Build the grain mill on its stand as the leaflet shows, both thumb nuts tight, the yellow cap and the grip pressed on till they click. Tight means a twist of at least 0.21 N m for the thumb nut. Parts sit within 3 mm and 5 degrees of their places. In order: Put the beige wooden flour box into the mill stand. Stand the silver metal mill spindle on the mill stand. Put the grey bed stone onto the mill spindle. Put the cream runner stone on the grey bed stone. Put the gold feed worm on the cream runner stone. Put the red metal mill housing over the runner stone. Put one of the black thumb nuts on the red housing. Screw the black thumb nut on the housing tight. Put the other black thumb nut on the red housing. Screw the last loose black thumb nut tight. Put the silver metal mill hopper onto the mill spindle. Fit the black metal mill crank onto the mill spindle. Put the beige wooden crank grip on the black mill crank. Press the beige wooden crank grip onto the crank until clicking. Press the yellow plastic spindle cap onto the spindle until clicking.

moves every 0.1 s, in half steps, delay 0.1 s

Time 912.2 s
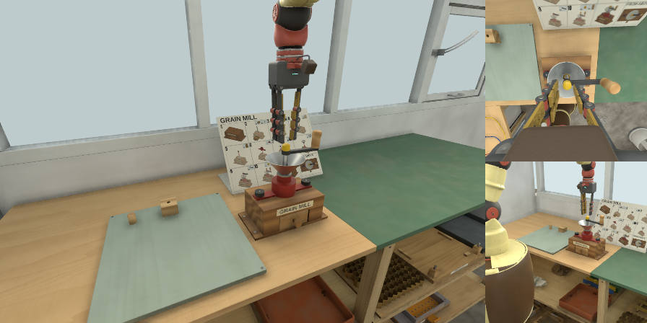C523 R531538401500600500592500539038e553421308

R499416496
R498426498
R500446498
R500464498
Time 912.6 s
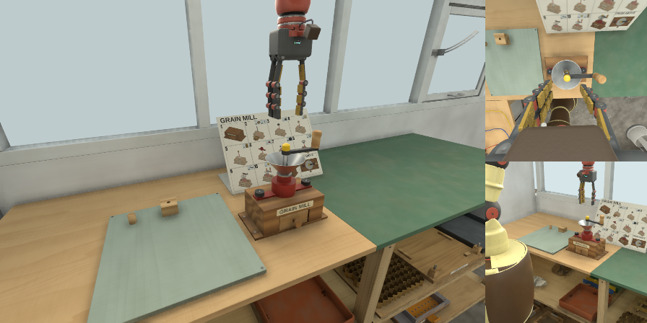C523 R531524400500600500592500539067e554417305

R500478498
hold
hold
hold
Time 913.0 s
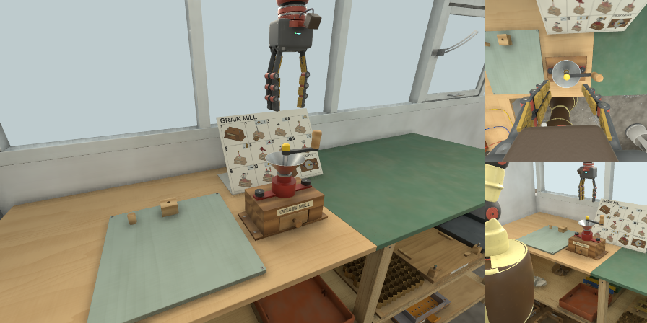C523 R531521401500600500592500539070e554416304

hold
hold
hold
hold
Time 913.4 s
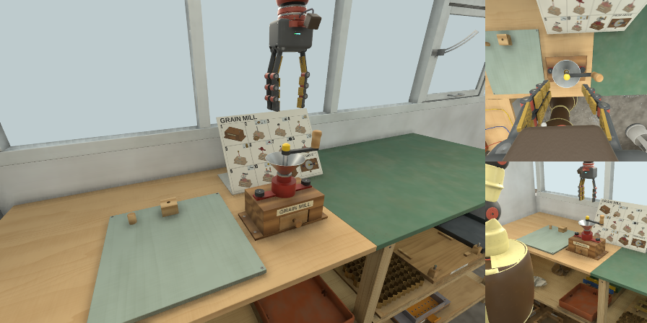C523 R531521401500600500592500539070e554416304

hold
hold
hold
hold
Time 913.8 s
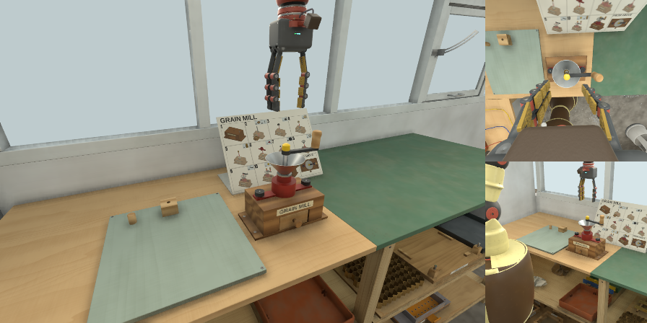C523 R531521401500600500592500539070e554416304

done
